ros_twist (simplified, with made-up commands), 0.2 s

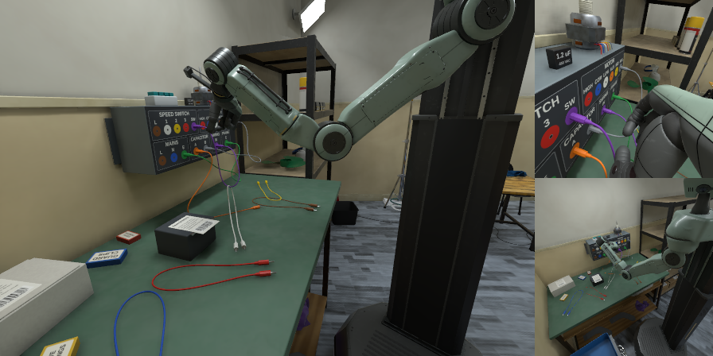R 381 -619 1097, 11 -47 -88, -92 -37 9, 7, tips 22 37 128, 24 76 131, 8 52 85, -13 49 75. Base. Camera 868 90 1173, -69 -67 -28, -69 73 -3

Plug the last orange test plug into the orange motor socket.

twist: {linear: {x: -0.085, y: 0.138, z: -0.137}, angular: {x: 0.03, y: 0.09, z: 0.55}}
gripper: {position: 0.008}
thumb: {thumb_x: 0.000, thumb_y: 0.000, thumb_z: 0.000}
index: {index_x: 0.000, index_y: 0.000, index_z: 0.000}
middle: {middle_x: 0.000, middle_y: 0.002, middle_z: 0.008}
ring: {ring_x: 0.000, ring_y: 0.000, ring_z: 0.005}
cmd_vel: {linear: {x: 0.000, y: 0.000}, angular: {z: 0.00}}
